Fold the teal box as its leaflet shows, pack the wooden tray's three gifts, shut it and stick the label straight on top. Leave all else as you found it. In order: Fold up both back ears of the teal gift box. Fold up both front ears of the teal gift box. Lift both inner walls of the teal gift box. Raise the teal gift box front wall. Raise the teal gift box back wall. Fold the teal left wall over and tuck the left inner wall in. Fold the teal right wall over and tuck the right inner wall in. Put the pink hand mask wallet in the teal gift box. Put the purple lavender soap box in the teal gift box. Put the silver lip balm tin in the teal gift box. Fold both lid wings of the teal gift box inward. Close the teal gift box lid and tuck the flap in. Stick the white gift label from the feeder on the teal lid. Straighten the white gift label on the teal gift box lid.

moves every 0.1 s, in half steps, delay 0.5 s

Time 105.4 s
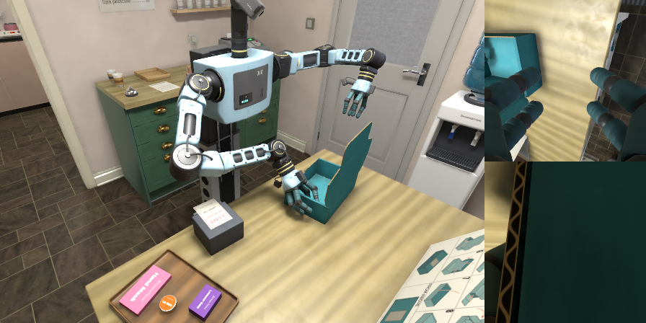C533 R557653413551570450570500571030t519477631i519523631m481523630r481477631e459606410 L616609505470591470563542565043t518530631i519470631m481470630r481530631e602572591

R494500500
hold
hold
L498498501
hold
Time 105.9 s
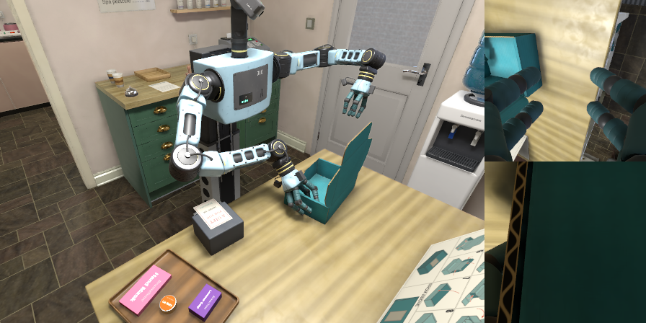C533 R557653413551570450570500571031t519476631i519524631m481523631r481477631e459606410 L616609505470591470563542565043t518530631i519470631m481470630r481530631e602572591

hold
R495476505505500504500t500498500i500502500m500503500r500497500
R491450510511500511500
R483414518525500523500i500502500
R471392521534502534500t500494500i500507500m500506500r500494500
R446394508538510534500t500482500i500518500m500517500r500482500
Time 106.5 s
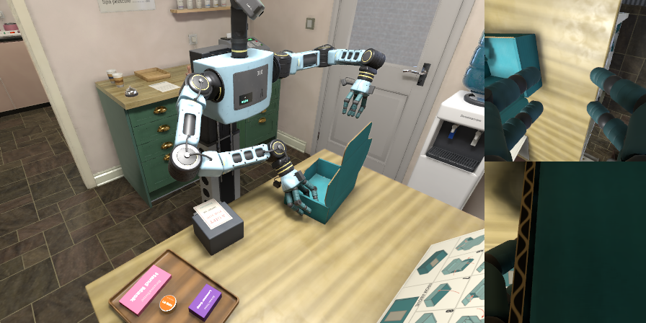C533 R557654413551570450570500571031t519476631i519524631m481523631r481477631e459606410 L615609505470591470563542565043t518530631i519470631m481470630r481530631e602572591

R417414483538518529500t500481500i500520500m500519500r500481500
R389450452530530519500m500515500r500485500
R372476429524538511500
R363492418519544505500i500503500
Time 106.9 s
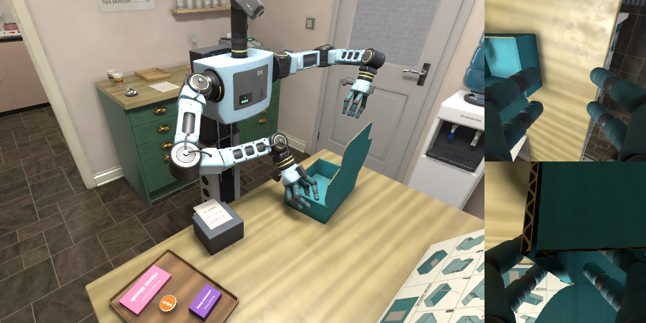C533 R555647414547576454570500571035t519474631i519525631m481526631r481474631e459603409 L615609505470591470563542565043t518530631i519470631m481470630r481530631e602572592

R362498414518546503500
R362500414517546505500
R364500413517546505500
R364498413517544505500
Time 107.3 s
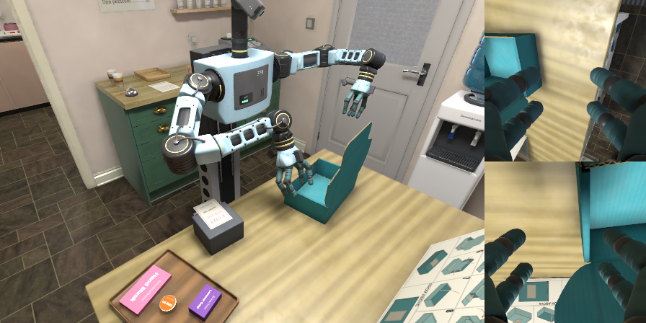C533 R543632413529590469577497564072t519456631i519543631m481543631r481457631e455594405 L616609505470590470563543565043t518530631i519470631m481470630r481530631e602572592

R364498414516544502500
R364498414516544502500
R364498414515546504500
R364498414515546504500e463462537
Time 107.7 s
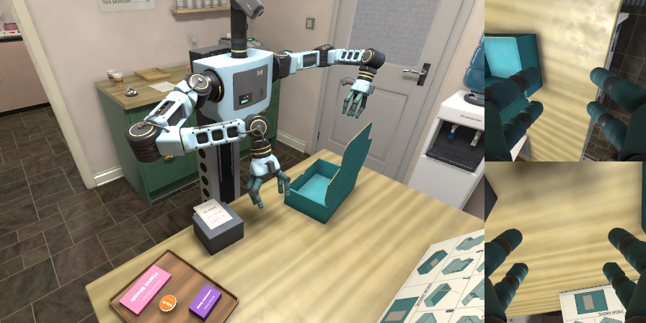C533 R520631399520594473591493542076t519454631i519546631m481546631r481454631e433585409 L615609505470591470563543565043t518530631i519470631m481470630r481530631e602572592

R364498414515544504500
R364500414516544502500
R364500414515544504500
R364500414515544504500
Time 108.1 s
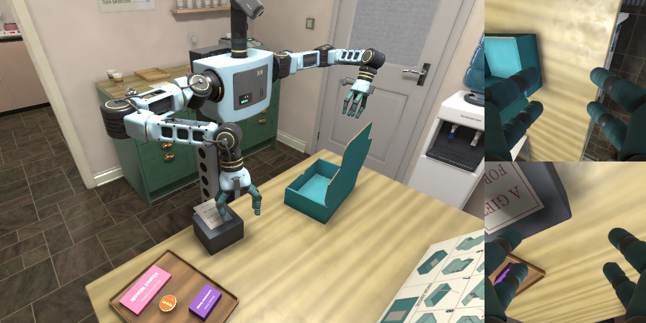C533 R496631384512597479598492516076t519454631i519546631m481546631r481454631e417571418 L615609505470591470563543565043t518530631i519470631m481470630r481530631e602572591

R366502415515544504500
R369514418515544504500
R380532425513540504500
R414558449509528505500
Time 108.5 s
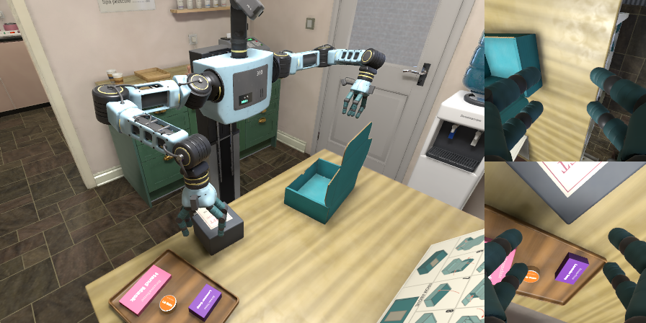C533 R473631369506599487599493488076t519454631i519546631m481546631r481454631e411565424 L615609505470591470563542565043t518530631i519470631m481470630r481530631e602572591

R453576475
R483562493501506502500
R498534501
hold
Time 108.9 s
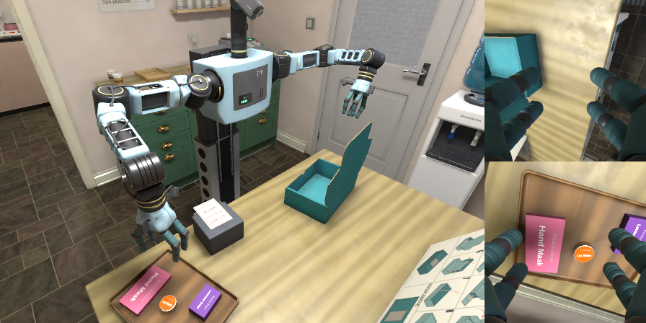C533 R450632354502600496592497462076t519454631i519546631m481546631r481454631e412566422 L615609505470591470563542565043t518530631i519470631m481470630r481530631e602572591

hold
R499500502
hold
hold
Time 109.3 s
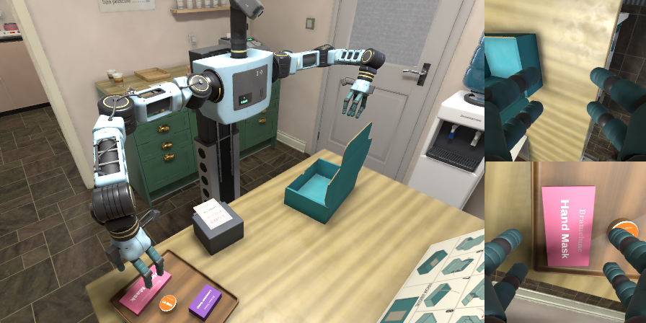C533 R438643347501600501587500451076t519454631i519546631m481546631r481454631e416572418 L615609505470591470563542565043t518530631i519470631m481470630r481530631e602572591

hold
hold
R501498502
R503498503
hold
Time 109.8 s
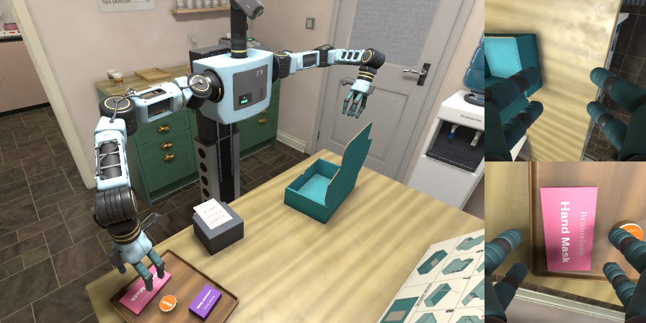C533 R438644347500600501587500450076t519454631i519546631m481546631r481454631e417572418 L615609505470591470563542565043t518530631i519470631m481470630r481530631e602572591

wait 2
R494526486t500501500m500499500r500501500
R487552472t500505500i500494500m500493500r500507500
R488568470t500503500i500497500m500497500r500503500
R491562481t500504500i500494500m500493500r500506500
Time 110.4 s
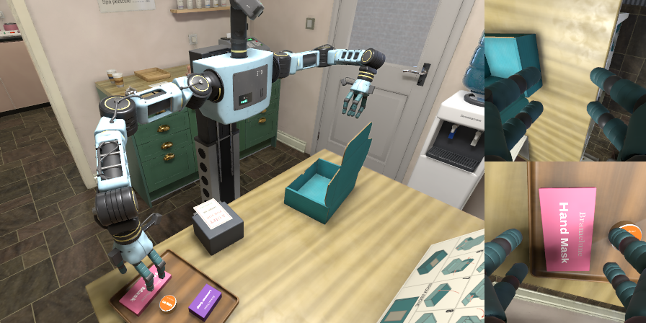C533 R439644347500600501587500450076t519454631i519546631m481546631r481454631e417572418 L615609505470591470563542565043t518530631i519470631m481470630r481530631e602572591

R496548493t500499500i500500499m500501500r500499500
R496534501498500501500t500499500i500501500
R499520504
hold
R499502502
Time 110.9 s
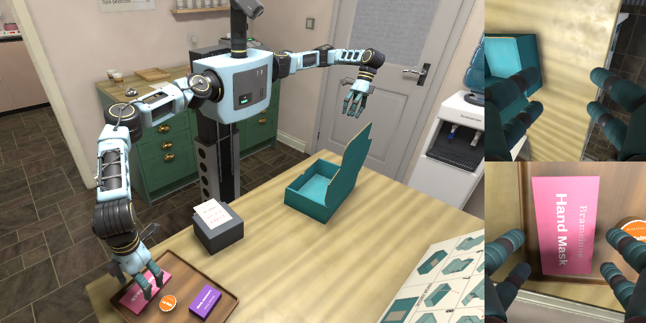C533 R437651343501600501587500450070t519457631i519543631m481542631r481458631e421577415 L615609505470591470563542565043t518530631i519470631m481470630r481530631e602572591

Rt500505500i500494500m500495500r500505500
Ri500490500
Rt500505500i500490500m500495500r500505500
Rt500501500i500499500m500495500r500505500
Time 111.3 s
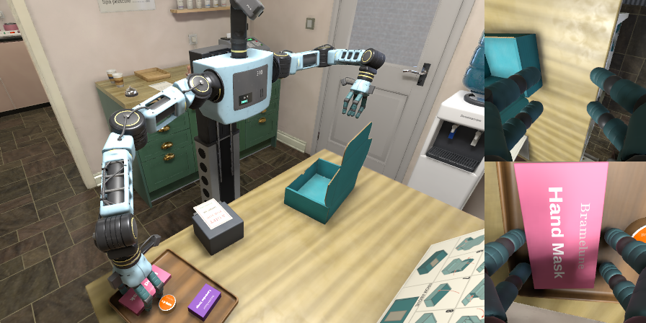C533 R437658342500600500587500450069t519458631i519543631m481543631r481457631e423580414 L615609505470591470563542565043t518530631i519470631m481470630r481530631e602572591

Rt500502500i500497500m500497500r500503500
Rt500506500i500491500m500491500r500509500
Rt500510499i500485498m500485498r500515498
Rt500511499i500483498m500484498r500516498
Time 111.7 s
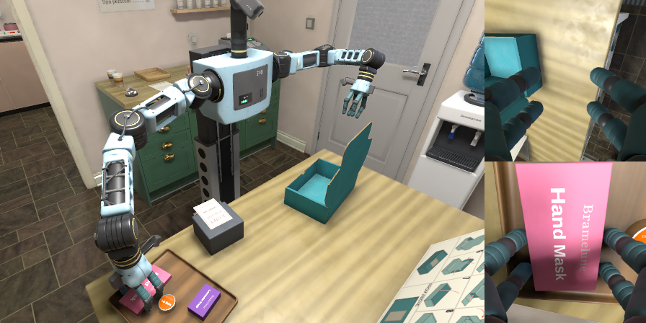C533 R437658342500600500587500450064t519461631i519540631m481540631r481460631e423580414 L615609505470591470563542565043t518530631i519470631m481470630r481530631e602572591

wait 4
R499480502
R499454502
R499416502
R506392508500498500500
R532388526500490500500
R566406547500480500500
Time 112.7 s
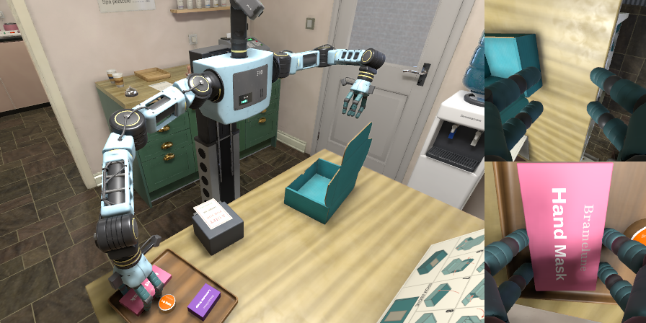C533 R437658342500600500587500450059t519462631i519538631m481538631r481462631e423580414 L615609505470591470563542565043t518530631i519470631m481470630r481530631e602572591

R599440569500470500500
R622468584501466498500
R633488591502462499500
R636496594502462499500
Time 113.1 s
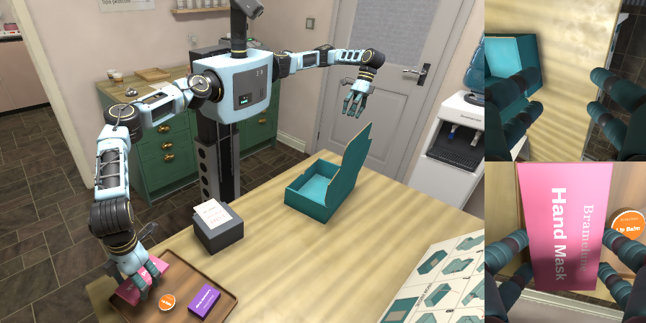C533 R437645342500600500587500451059t519462631i519538631m481538631r481462631e420576415 L615609505470591470563542565043t518530631i519470631m481470630r481530631e602572591

R634498593502462499500
R634500593502462499500
R636500594502460499500
R636498594502460499500
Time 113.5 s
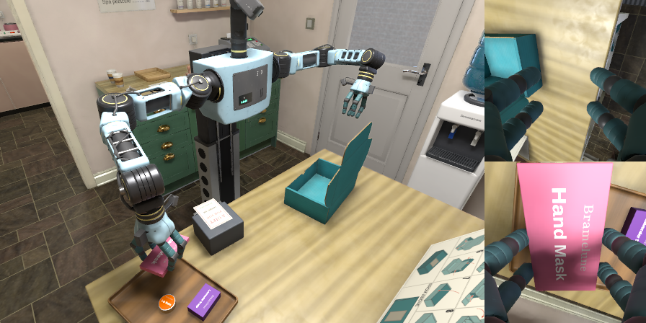C533 R454635353500600499594500466059t519462631i519538631m481538631r481462631e416570419 L615609505470591470563542565043t518530631i519470631m481470630r481530631e602572591

R636498594501460498500e561546461
R634498593501462498500e573548460
R634496593501462498500e588550460
R634496593502462499500e602550462
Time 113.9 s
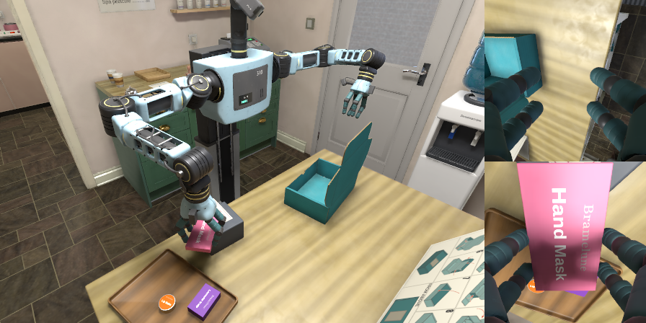C533 R477634369499600500599501488059t519462631i519538631m481538631r481462631e417572417 L615609505470591470563542565043t518530631i519470631m481470630r481530631e602572591

R632498593502462499500
R633498591501462498500
R633498591501462498500
R633496591501462498500
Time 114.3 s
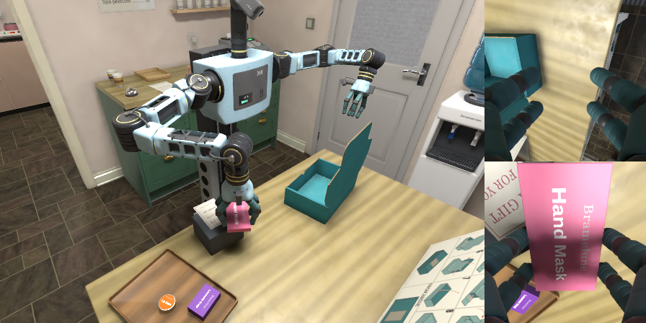C533 R501634385499600499599501512059t519462631i519538631m481538631r481462631e427580411 L615609505470591470563542565043t518530631i519470631m481470630r481530631e602572591

R632496593501460498500
R630496592501460498500
R630498592501462498500
R630498592501462498500
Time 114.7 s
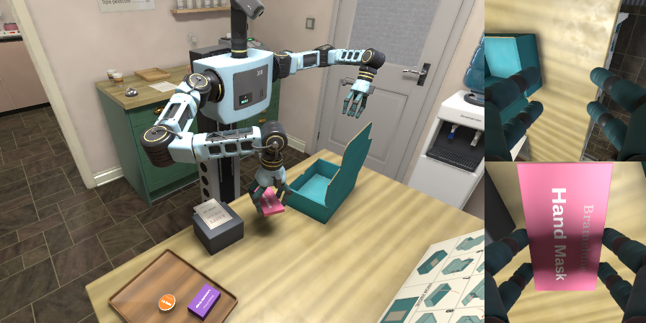C533 R524634400499600500594501534059t519462631i519538631m481538631r481462631e446588405 L615609505470591470563542565043t518530631i519470631m481470630r481530631e602572591

R631502590499462498500e636486548
R623514586501464498500e621486557
R592554563501472498500
R556596538501484496500
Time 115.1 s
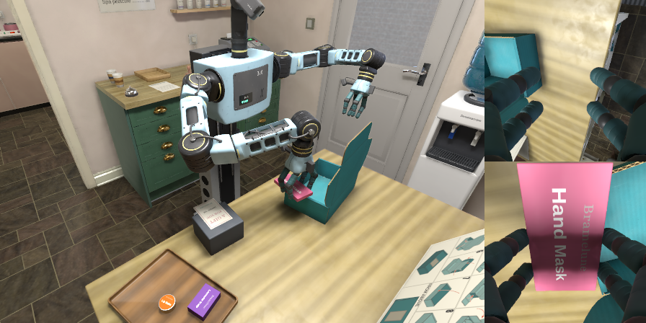C533 R548634416499600500584501555059t519462631i519538631m481538631r481462631e470593405 L615609505470591470563542565043t518530631i519470631m481470630r481530631e602572592

R522612517
R503604503499498496500
R496580499
R495558496t500507499i500488499m500488499r500511499
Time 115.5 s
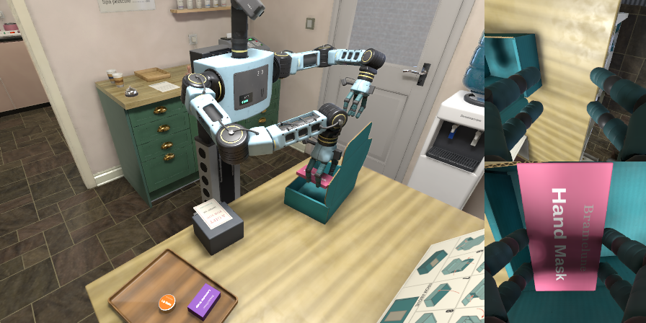C533 R570635431499600500569501572059t519462631i519538631m481538631r481462631e494592413 L616609505470591470563542565043t518530631i519470631m481470630r481530631e602572592

R496532499t500502500i500496500m500496500r500504500
Rt500499500i500501500m500501500r500499500
Rt500497500i500503500m500503500r500497500
Rt500495500i500505500m500505500r500495500
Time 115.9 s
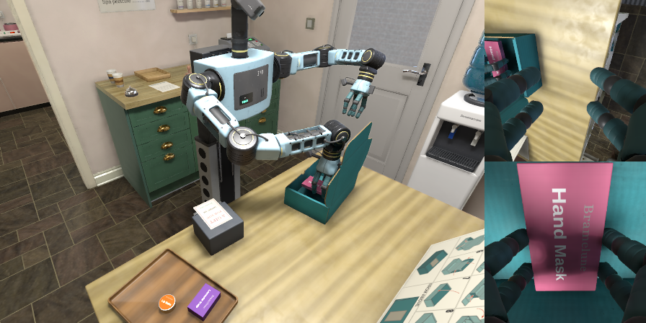C533 R575653435499600500566500576059t519462631i519538631m481538631r481462631e500598420 L615609505470591470563542565043t518530631i519470631m481470630r481530631e602572592

Rt500493500i500507500m500507500r500493500
Rt500495500i500504500m500505500r500495500
Rt500498500m500502500r500498500
hold
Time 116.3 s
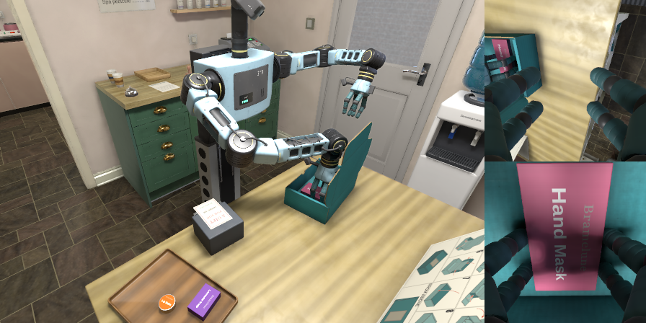C533 R575658435500600500566500575063t519461631i519540631m481540631r481461631e500601421 L616609505470591470563543565043t518530631i519470631m481470630r481530631e602572592

hold
hold
hold
hold
hold
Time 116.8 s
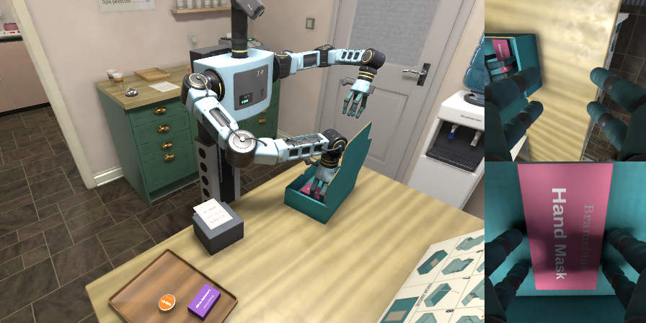C533 R575658435500600500566500575074t519454631i519545631m481545631r481455631e500601421 L615609505470591470563542565043t518530631i519470631m481470630r481530631e602572592

R494500498
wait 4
R498444499
R495392496
R481362484500506500500
R462372466502514501500t500505500i500496500m500495500r500505500
R433414436502526501500
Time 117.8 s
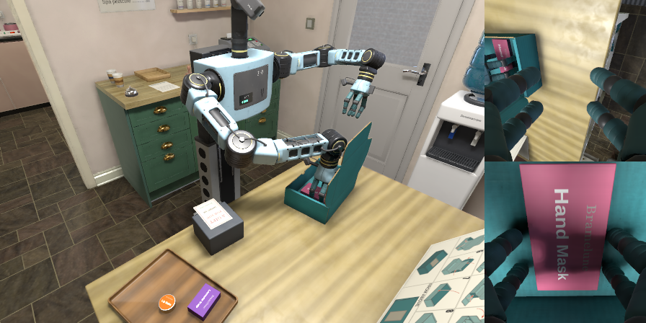C533 R575659434500600500566500575074t519454631i519545631m481545631r481455631e499601420 L615609505470591470563542565043t518530631i519470631m481470630r481530631e602572592

R407456408501536502500t500505500i500496500m500495500r500505500e415482447
R390488388499544502500t500501500i500499500m500499500r500501500
R383498384499548502500t500505500i500493500m500493500r500507500
R383500384499548502500t500502500i500497500m500498500r500502500
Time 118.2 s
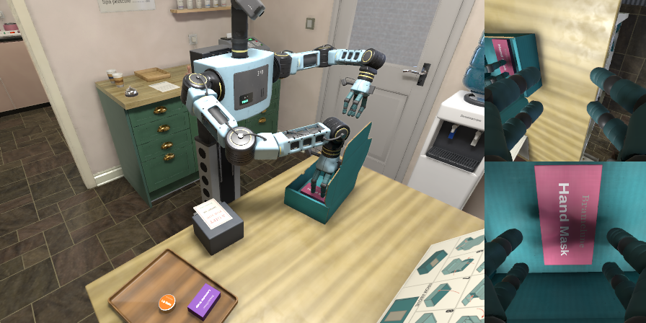C533 R574645434501600500566500575074t519454631i519545631m481545631r481455631e499596418 L616609505470590470563543565043t518530631i519470631m481470630r481530631e602572592

R382500386501548502500t500504500i500494500m500494500r500506500
R383500384499546502500t500499500i500501500m500501500r500499500
R383502384499548502500t500499500i500501500
R385502385500546500500
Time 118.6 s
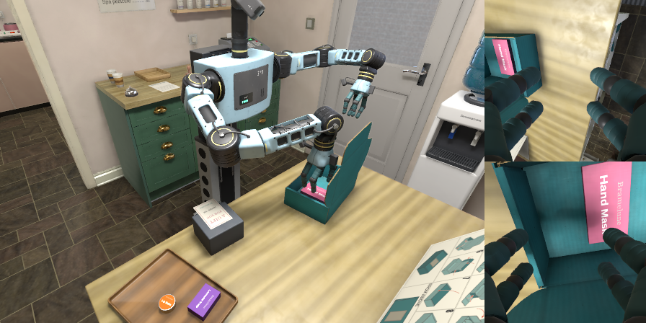C533 R561634420501600500579499561066t519460631i519542631m481541631r481459631e486592409 L615609505470590470563543565043t518530631i519470631m481470630r481530631e602572592

R385500385500548500500
R384500387499546502500
R384500387499548502500
R386500387499546502500e446476508
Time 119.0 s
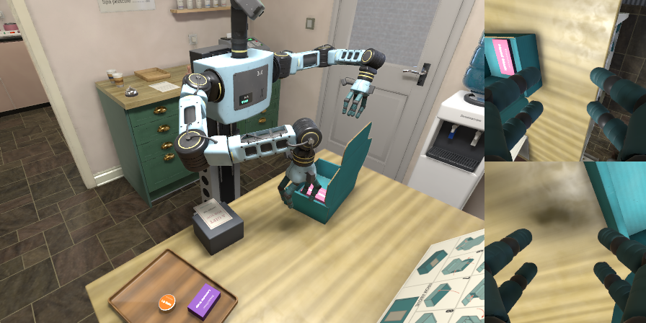C533 R541634400500600500593500536058t519463631i519537631m481537631r481464631e466592404 L615609505470590470563543565043t518530631i519470631m481470630r481530631e602572592

R387500385498546501500e457476507
R387500385498546501500
R386500387498548501500
R386500387498548501500
